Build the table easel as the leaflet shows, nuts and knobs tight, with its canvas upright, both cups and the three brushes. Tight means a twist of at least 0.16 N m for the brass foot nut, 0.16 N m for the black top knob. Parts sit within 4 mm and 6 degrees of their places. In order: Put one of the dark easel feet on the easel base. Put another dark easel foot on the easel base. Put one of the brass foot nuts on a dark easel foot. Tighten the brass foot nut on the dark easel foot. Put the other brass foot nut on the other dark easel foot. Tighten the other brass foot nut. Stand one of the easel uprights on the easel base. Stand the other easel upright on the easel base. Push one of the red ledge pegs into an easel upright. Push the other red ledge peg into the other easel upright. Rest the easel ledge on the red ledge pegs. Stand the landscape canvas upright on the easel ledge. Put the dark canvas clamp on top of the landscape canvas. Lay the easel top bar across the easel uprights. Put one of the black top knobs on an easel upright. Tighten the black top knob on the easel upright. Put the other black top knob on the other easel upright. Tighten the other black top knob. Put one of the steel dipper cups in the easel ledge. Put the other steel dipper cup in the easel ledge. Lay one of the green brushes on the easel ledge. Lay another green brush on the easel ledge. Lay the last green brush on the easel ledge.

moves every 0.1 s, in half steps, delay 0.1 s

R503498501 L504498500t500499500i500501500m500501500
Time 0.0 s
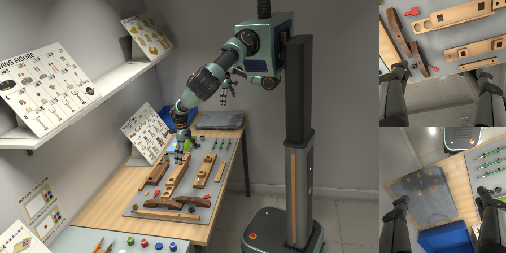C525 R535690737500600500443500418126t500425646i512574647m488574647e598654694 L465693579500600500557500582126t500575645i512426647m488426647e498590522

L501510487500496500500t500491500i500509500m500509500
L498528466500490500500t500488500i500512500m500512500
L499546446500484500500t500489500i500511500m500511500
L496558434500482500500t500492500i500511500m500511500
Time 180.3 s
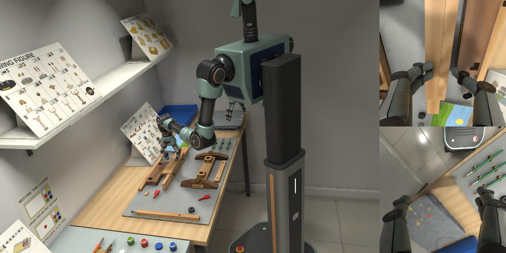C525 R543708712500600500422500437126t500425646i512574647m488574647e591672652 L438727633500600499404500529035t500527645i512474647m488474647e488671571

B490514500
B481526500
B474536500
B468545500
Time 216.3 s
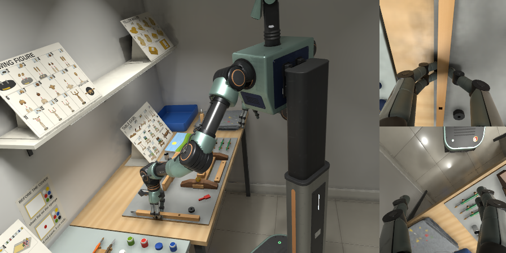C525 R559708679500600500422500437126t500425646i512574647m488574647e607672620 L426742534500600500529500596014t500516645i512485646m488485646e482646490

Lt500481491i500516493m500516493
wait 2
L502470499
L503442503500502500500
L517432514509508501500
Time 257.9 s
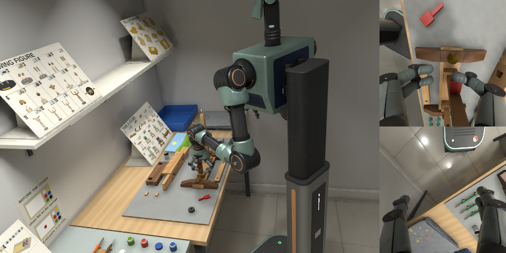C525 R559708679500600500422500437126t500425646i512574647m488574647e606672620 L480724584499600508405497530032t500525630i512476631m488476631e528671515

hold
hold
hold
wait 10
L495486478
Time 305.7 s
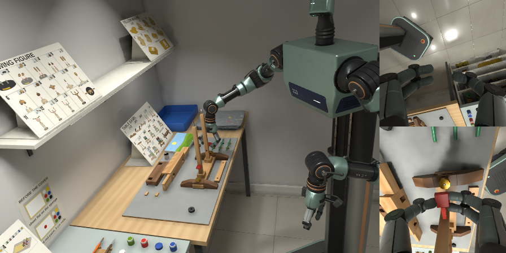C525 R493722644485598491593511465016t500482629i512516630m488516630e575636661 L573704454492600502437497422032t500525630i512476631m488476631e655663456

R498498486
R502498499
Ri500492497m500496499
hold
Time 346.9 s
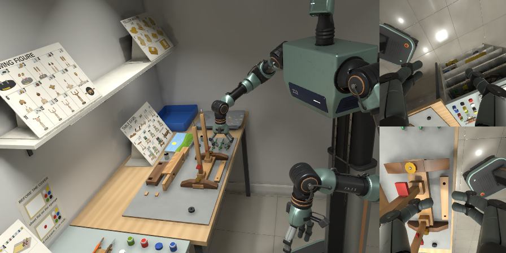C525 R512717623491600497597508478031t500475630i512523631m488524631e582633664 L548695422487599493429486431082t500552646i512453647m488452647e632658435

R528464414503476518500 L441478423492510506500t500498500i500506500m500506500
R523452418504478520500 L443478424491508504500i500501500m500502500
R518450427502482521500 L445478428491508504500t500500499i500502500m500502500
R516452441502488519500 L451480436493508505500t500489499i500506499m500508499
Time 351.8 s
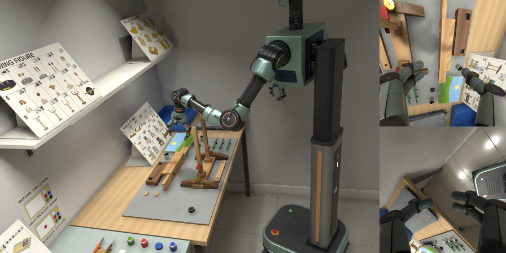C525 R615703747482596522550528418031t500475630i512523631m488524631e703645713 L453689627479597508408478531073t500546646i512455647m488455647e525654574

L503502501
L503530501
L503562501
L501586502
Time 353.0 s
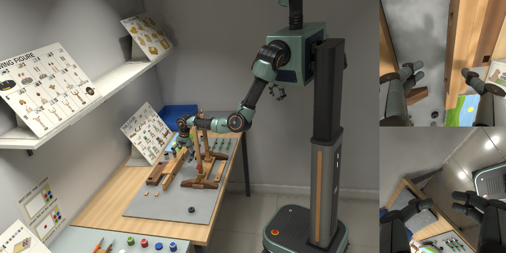C525 R615704747482596522550528418031t500475630i512523631m488524631e703645713 L453727629478597508408477532073t500546646i512455647m488455647e534662583

hold
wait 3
L486500504500492496500t500508500i500492500m500492500
L471502508498484490500
L462502512499478487500
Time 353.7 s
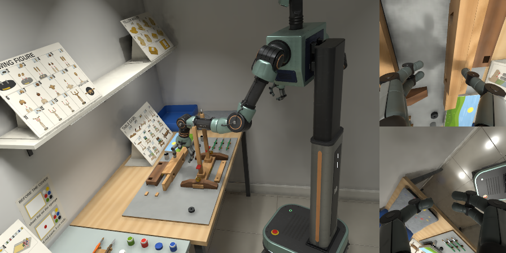C525 R616704747482596522550528418031t500475630i512523631m488524631e703645713 L451727630480598507406479528080t500549646i512452647m488452647e530660588

L462504512499478487500
L469510509499482492500
L483516505499486494500
L498524501
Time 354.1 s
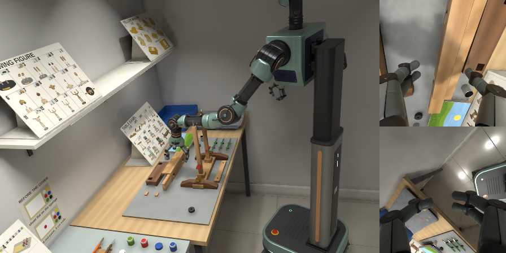C525 R615704747482596522550528418031t500475630i512523631m488524631e703645713 L444729632487599504402487516089t500553646i512448647m488448647e523655596

L506524498
L513516494
L517504493500500500500
L517494493
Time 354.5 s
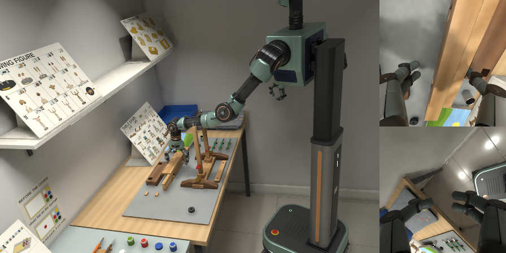C525 R615704747482596522550528418031t500475630i512523631m488524631e703645714 L445734632489599504402488513089t500554646i512447647m488448647e522653598

L516488491
L516486491
L517484493
L517484495
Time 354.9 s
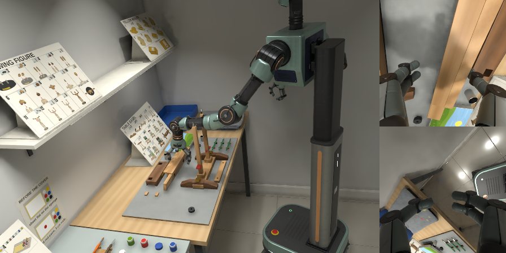C525 R615704747482596522550528418031t500475630i512523631m488524631e703645714 L448732631489599504402488513090t500554646i512447647m488448647e525656595

L518486492
L518488492
L520490491
L521490493
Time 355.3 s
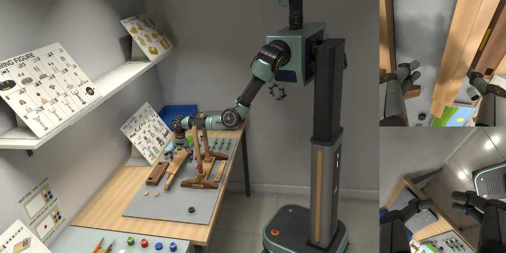C525 R615704747482596522550528418031t500475630i512523631m488524631e703645714 L452729630489599504401488513090t500554646i512447647m488448647e528659590

L521490493
L520492491
L518494492
L513496494
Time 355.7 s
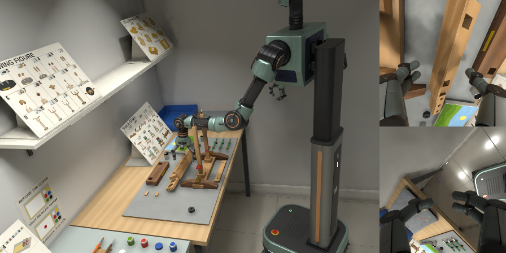C525 R616704747482596522550528418031t500475630i512523631m488524631e703645713 L456728628488599504402488513089t500554646i512447647m488448647e531661586

hold
hold
hold
hold
hold
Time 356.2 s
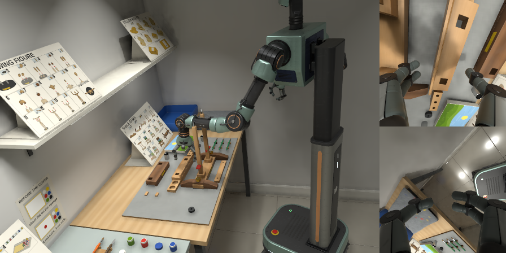C525 R615704747482596522550528418031t500475630i512523631m488524631e703645713 L457727628489599504401488513089t500554646i512447647m488448647e532661585

hold
L497494499500506504500t500493500i500505500m500504500
L493490499499514509500
L490488498500520511500i500505500m500504500
L490488498501524513500t500498500i500504500m500504500
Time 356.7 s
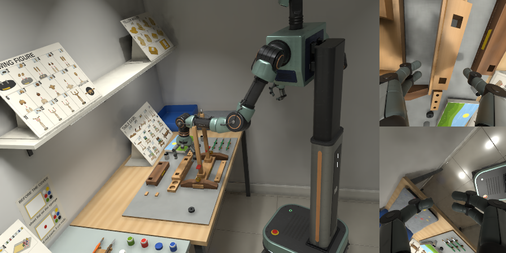C525 R615704747482596522550528418031t500475630i512523631m488524631e703645713 L456726628484599505404484521080t500548646i512452647m488451647e533661584

L491498499501520513500i500503500m500504500
L495510498499512509500
L497510499500506504500t500501500i500502500m500501500
L500502500t500495500i500506500m500505500
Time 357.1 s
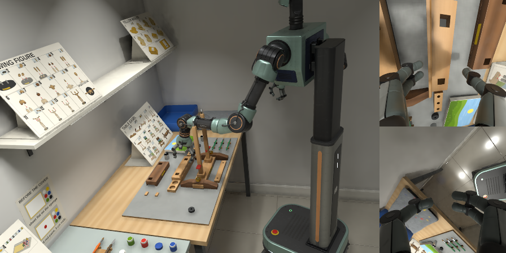C525 R616704747482596522550528418031t500475630i512523631m488524631e703645713 L454727628479597507407478531076t500548646i512454647m488454647e534662582

Lt500500499i500501500m500501500
Lt500494500i500505500m500505500
Lt500501500i500498500m500499500
hold
Lt500502500i500497500
hold
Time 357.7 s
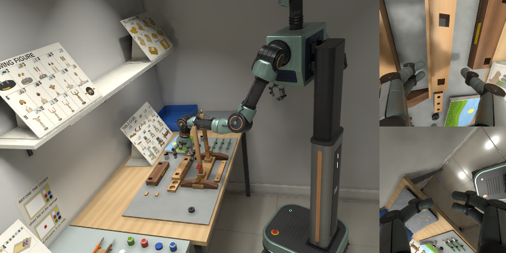C525 R615704747482596522550528418031t500475630i512523631m488524631e703645713 L454727628478597507408477531073t500546646i512456647m488456647e534662582

hold
L502516499
L502536499502500499500
L502546499
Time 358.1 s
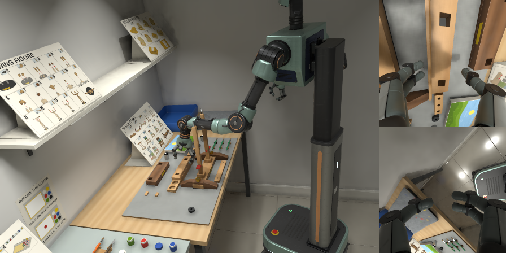C525 R616704747482596522550528418031t500475630i512523631m488524631e703645713 L454730628479597507408478531073t500546646i512455647m488456647e534662583

L502544499
L501536497
L501524497
L502512499
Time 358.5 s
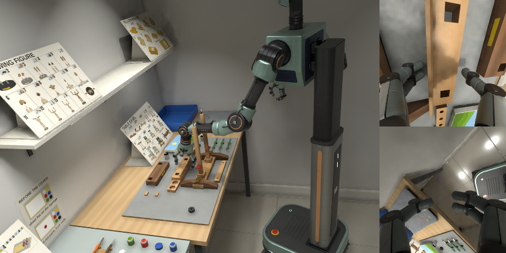C525 R615704747482596522550528418031t500475630i512523631m488524631e703645714 L454739628479597508408478531073t500546646i512455647m488456647e534662586

hold
hold
Lt500496500i500504500m500504500
Lt500488500i500512500m500512500
Lt500488500i500512500
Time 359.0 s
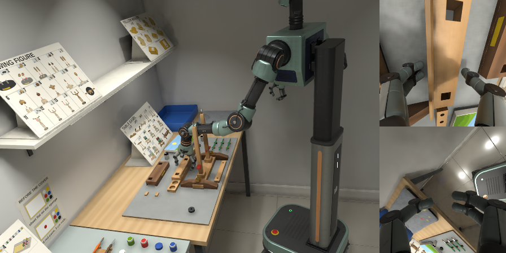C525 R616704747482596522550528418031t500475630i512523631m488524631e703645713 L454740628479597508408478531066t500542646i512459647m488459647e534663587

Lt500488500i500512500m500512500
Lt500496499i500502499m500503499
Lt500487497i500509498m500509498
Lt500478494i500516497m500516496
Lt500476493i500517496m500518496
Lt500475493i500520496m500520496
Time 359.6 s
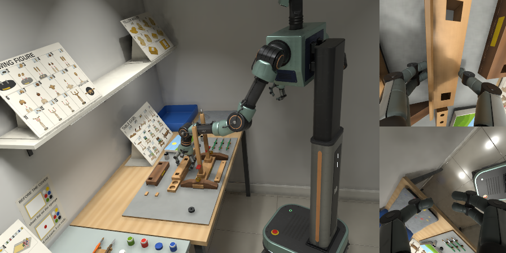C525 R615704747482596522550528418031t500475630i512523631m488524631e703645713 L454740628479597508408478531055t500536645i512464646m488465647e534662587

hold
Lm500521496
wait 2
L501472497
L503442497
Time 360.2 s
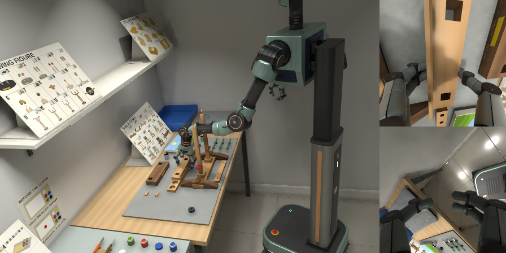C525 R615704747482596522550528418031t500475630i512523631m488524631e703645713 L454739628479598508407478531054t500536645i512465646m488465647e534662587

L509414496
L523400492
L536396489
L544396485
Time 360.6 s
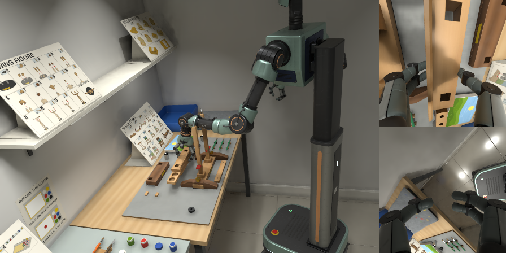C525 R615704747482596522550528418031t500475630i512523631m488524631e703645714 L458719627479597508408477531054t500535645i512465646m488465647e536662576

L544410485
L538422488
L524454494
hold
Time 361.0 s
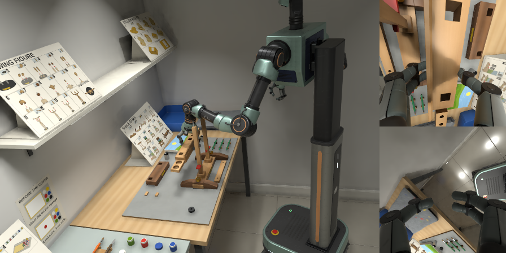C525 R615704747482596522550528418031t500475630i512523631m488524631e703645713 L465705624478597508408477531054t500535645i512465646m488465647e536660567

hold
hold
L502494499498500501500
R504488498e500490500 L504484498e499490503
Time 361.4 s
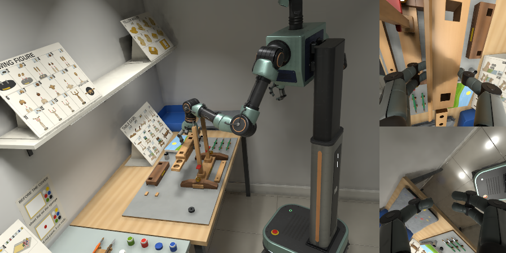C525 R615704747482596522550528418031t500475630i512523631m488524631e703645713 L465704624479597508408478531054t500535645i512465646m488465647e536659567

R504472498e500474500 L504468498e499472503
R502456499e499460503 L501454497e497458499
R502448499e501450508 L502446499e496454500
R502448499e501450508 L502446499e496456500
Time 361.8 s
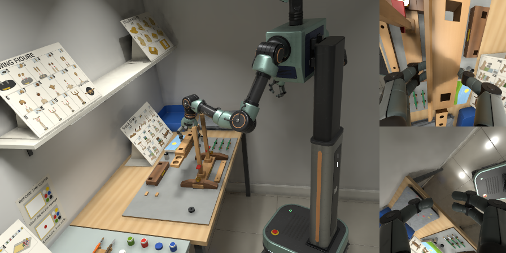C525 R615697747482596522550528418031t500475630i512523631m488524631e703640714 L465698624479597507408477531054t500535645i512465646m488465647e536654567

R504456498e499460498 L502454499e498458501
R504472498e496474485 L504470498e503464503
L504486498
hold
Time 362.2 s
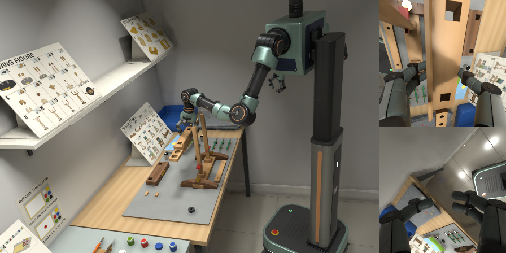C525 R615689747482596522550528418031t500475630i512523631m488524631e703631714 L466690624479597507408478531054t500535645i512465646m488465647e536646567

L502496499
hold
hold
L506462498
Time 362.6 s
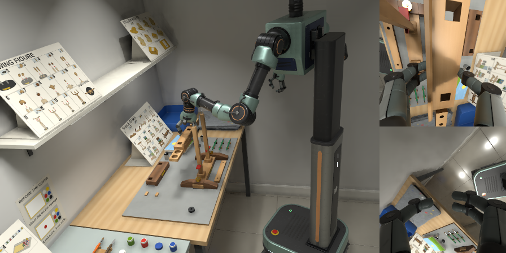C525 R615690747482596522550528418031t500475630i512523631m488524631e703631713 L465690624479597507408478531054t500535645i512465646m488465647e536645567

L511428495
L513402494
L515394494
L517388495
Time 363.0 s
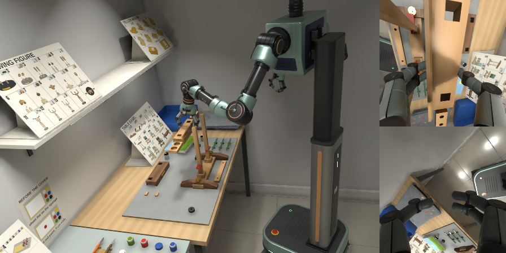C525 R615689747482596522550528418031t500475630i512523631m488524631e703631713 L467673624478597507408477531054t500535645i512465646m488465647e530639562

L519390494
L527392491500498500500
L538396488
L561422480
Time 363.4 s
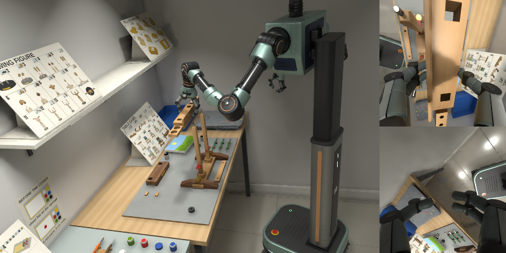C525 R615689747482596522550528418031t500475630i512523631m488524631e703631713 L473651622478597507408477530054t500535645i512465646m488465647e522628556

L578450475501498497500
L570490476
L551516482
L527520493
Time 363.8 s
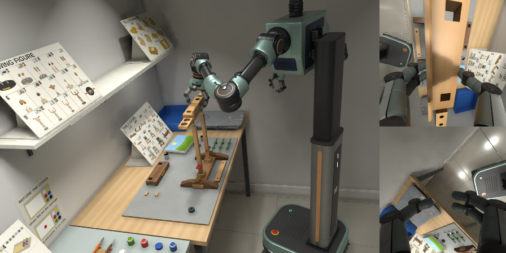C525 R616689747482596522550528418031t500475630i512523631m488524631e703631713 L486647618478597507407477529053t500535645i512465646m488465647e520610540

hold
L501498502500500500500
hold
hold
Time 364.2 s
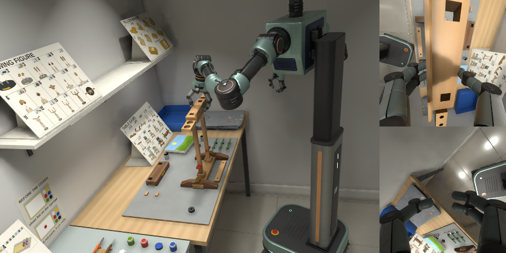C525 R615689747482596522550528418031t500475630i512523631m488524631e703631713 L487649618479597507407477529053t500535645i512465646m488465647e521609539

hold
hold
L504496498
hold
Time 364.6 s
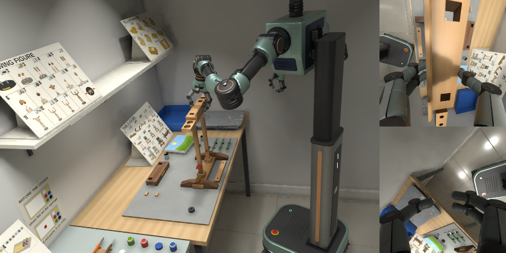C525 R616689747482596522550528418031t500475630i512523631m488524631e703631713 L487649618479597507407477529053t500535645i512465646m488465647e521609539

hold
L500500500495498498500
L503508501491498495500
L505520502
